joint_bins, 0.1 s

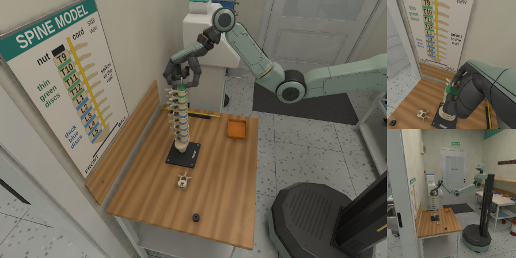R joints -21 62 73 23 -97 18, 738 394 385, -22 41 -89, 92 40 -4, 15, tips 22 32 129, 23 80 130, 8 53 82, -13 49 72. Torso joints 538. Base. Camera 312 887 825, 43 -56 -71, -80 -60 -1

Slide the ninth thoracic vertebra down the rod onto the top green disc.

128 128 128 128 128 128 38 128 128 128 128 128 128 128 128 130 128 128 130 128 128 128 128
